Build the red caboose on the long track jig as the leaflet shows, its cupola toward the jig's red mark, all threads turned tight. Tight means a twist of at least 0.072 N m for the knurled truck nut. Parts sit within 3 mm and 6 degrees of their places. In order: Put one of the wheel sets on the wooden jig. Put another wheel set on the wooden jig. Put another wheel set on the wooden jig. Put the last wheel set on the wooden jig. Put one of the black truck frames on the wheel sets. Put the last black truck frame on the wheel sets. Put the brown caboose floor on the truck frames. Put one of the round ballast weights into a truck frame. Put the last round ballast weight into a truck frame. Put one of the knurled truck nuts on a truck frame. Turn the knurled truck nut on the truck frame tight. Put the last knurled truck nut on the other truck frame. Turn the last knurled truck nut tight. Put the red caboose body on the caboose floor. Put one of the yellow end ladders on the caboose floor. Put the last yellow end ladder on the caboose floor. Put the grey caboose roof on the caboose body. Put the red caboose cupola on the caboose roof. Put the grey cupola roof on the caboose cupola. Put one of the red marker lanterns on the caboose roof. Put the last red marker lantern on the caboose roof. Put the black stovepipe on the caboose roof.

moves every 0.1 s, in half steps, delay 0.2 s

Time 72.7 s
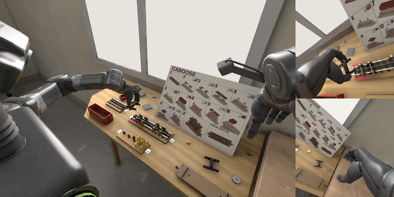C535 R568572317500600500564500577062t515509624i521585626m504586625r488586622l472588609e559563230 L481622407500600500453500412044t515483624i524424625m507424625r490457556l478458551e393589408

L521532479500518498500
L504524492
L496514500
L496508500
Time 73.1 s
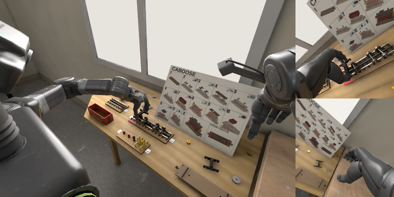C535 R569572317500600500564500577062t515509624i521585626m504586625r488586622l472588609e559563230 L490629399500600500435500424044t515483624i524424625m507424625r490457556l478458551e399592407

hold
L498500500500500500500
hold
hold
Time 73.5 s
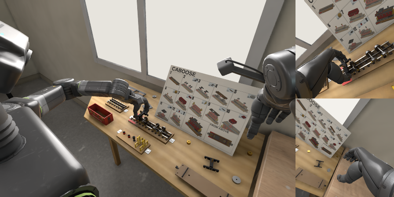C535 R569572317500600500564500577062t515509624i521585626m504586625r488586622l472588609e559563230 L490630400500600500435500424044t515483624i524424625m507424625r490457556l478458551e399593407

hold
hold
hold
L496498500
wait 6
L496500498
L496502498502500502500
L498506498
L500508500
L498508500
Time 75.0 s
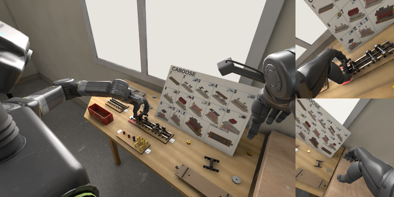C535 R569572317500600500564500577062t515509624i521585626m504586625r488586622l472588609e559563230 L489631400499600500435500424044t515483624i524424625m507424625r490457556l478458551e399593407

L498504500
L496502498
hold
hold
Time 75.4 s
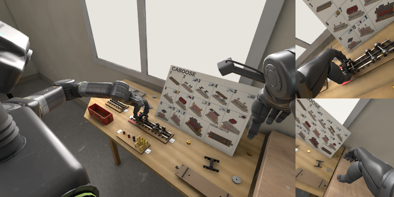C535 R569572317500600500564500577062t515509624i521585626m504586625r488586622l472588609e559563230 L489633400499600501435500424044t515483624i524424625m507424625r490457556l478458551e399594406

L498498500
hold
hold
hold
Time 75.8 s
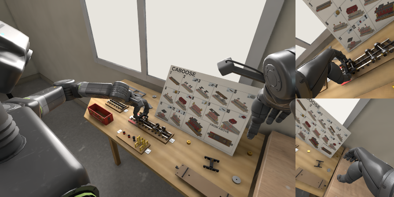C535 R569572317500600500564500577062t515509624i521585626m504586625r488586622l472588609e559563230 L489633400499600501435500424044t515483624i524424625m507424625r490457556l478458551e399594406

L498502500
L498506500498498500500
L498508500
L498506498
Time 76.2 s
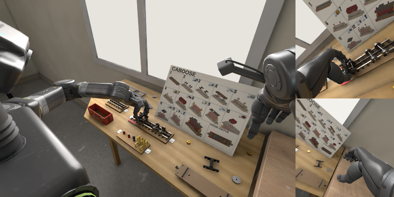C535 R569572317500600500564500577062t515509624i521585626m504586625r488586622l472588609e559563230 L489634400499600500436499423044t515483624i524424625m507424625r490457556l478458551e399595406

L498504498
hold
L498500500
hold
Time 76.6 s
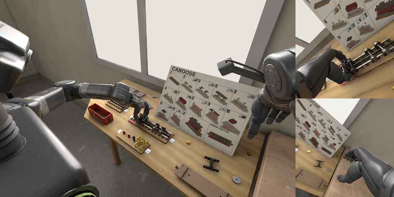C535 R569572317500600500564500577062t515509624i521585626m504586625r488586622l472588609e559563230 L489635400499600500436499423044t515483624i524424625m507424625r490457556l478458551e399595406

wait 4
L496500500t501489498i499505499m499506498
Lt500496500i500502500m500502500
Lt500501500i500499500m500499500
L498498498t500501500i500499500
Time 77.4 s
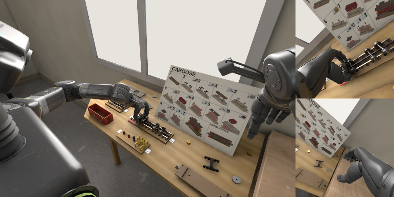C535 R569572317500600500564500577062t515509624i521585626m504586625r488586622l472588609e559563230 L489635400499600500436499423044t515484624i524424625m506424625r490457556l478458551e399595406

Lt500502500i500498500m500498500
Lt500502500i500497500m500497500
Lt500505500i500494500m500494500r500501501l500501501
Lt500505500i500494500m500494500r500503503
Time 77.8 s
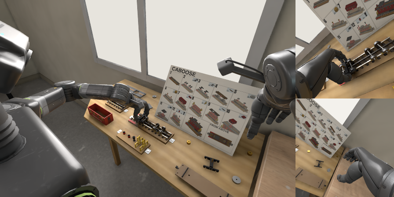C535 R569572317500600500564500577062t515509624i521585626m504586625r488586622l472588609e559563230 L489635400499600500436499423049t515486624i524422625m506422626r490457556l478458551e399595406

Lr500502506l501502505
Lr500501504l501501504
Lr500500503
L498492500r500500502l500499503
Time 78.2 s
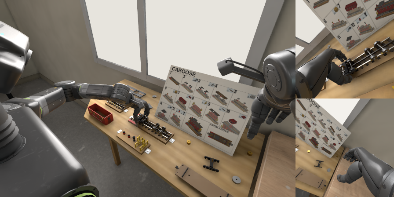C535 R569572317500600500564500577062t515509624i521585626m504586625r488586622l472588609e559563230 L489635399499600500436499423060t515491624i524416625m507416626r490460560l478460554e399595406

L498482500l500500503
L498470500r500500502
L496462498r500500502
L496458498r500500502l500500501
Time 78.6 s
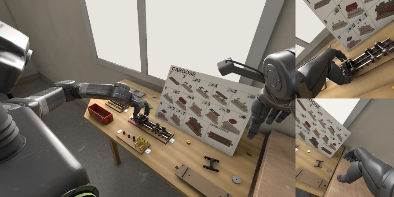C535 R569572317500600500564500577062t515509624i521585626m504586625r488586622l472588609e559563230 L489634400499600500436499423060t515491624i524416625m507416626r490460563l478460557e399595406

L498458500r500500502
L498466500
L498476500l501501501
hold
